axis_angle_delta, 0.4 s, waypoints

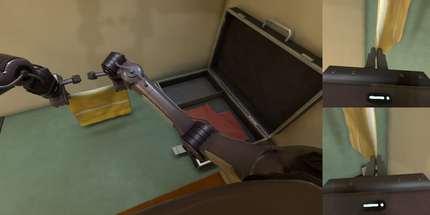R 690 -27 256, 52 0 -86, 86 1 52, 4. L 688 197 257, 52 0 -85, -85 -1 -52, 4. Base. Head -20 52. Camera 129 -24 760, 57 -21 -79, -34 -94 0

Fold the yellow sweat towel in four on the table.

right position: 0.7 0.2 -0.4; rotation: 0.07 -1.00 0.00 1.0; gripper: 0.0
left position: 0.7 0.3 -0.3; rotation: 0.06 -0.90 0.43 1.2; gripper: 0.0
base: 0.0 0.0 0.0
